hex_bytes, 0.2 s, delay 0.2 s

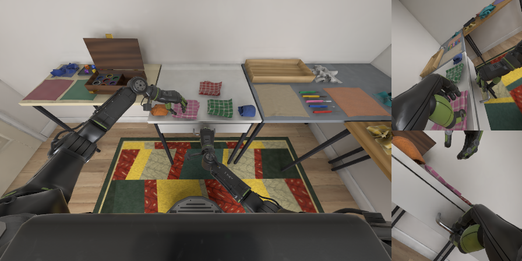R 44 655 431, -1 77 64, -2 -64 77, 0, tips 16 38 124, 23 50 126, 4 49 123, -12 52 121, -27 51 110. L -84 488 457, 21 98 7, -94 22 -26, 29, tips 15 -25 124, 21 -69 125, 4 -69 125, -13 -68 122, -27 -71 110. Base. Head 0 55. Camera 1362, 0 82 57, 100 0 0

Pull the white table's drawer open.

80E7997A8800800800FFF8008008007FD7ED7FC800800800800800800800800800800800800800800800B24800800800800800800800800800800800800800800800800800800800800
